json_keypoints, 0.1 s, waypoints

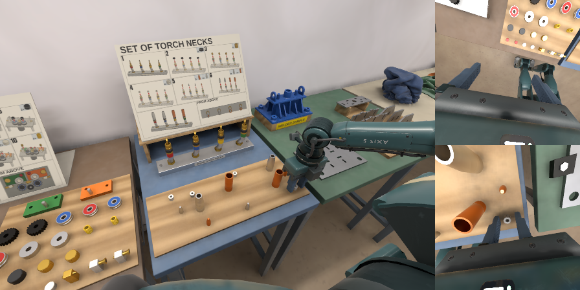R 347 -411 823, 0 0 -100, -2 -100 0, 32. L 314 364 1067, 0 0 -100, 0 -100 0, 110. Base. Head -24 41. Camera 106 -34 1315, 69 -31 -65, -41 -91 0
{"right": {"points": [347.4, -411.0, 942.6, 347.5, -384.8, 822.6, 346.3, -436.5, 822.5]}, "left": {"points": [314.1, 363.7, 1186.9, 314.0, 298.7, 1066.9, 314.1, 428.7, 1066.9]}, "base": [0.0, 0.0, 0.000], "head": [-0.419, 0.714]}

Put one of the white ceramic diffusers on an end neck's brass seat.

{"right": {"points": [346.3, -410.4, 942.8, 347.1, -396.8, 822.8, 346.5, -424.4, 822.8]}, "left": {"points": [314.1, 363.7, 1186.9, 314.0, 298.7, 1066.9, 314.0, 428.7, 1066.9]}, "base": [0.3, -0.5, 0.000], "head": [-0.412, 0.714]}
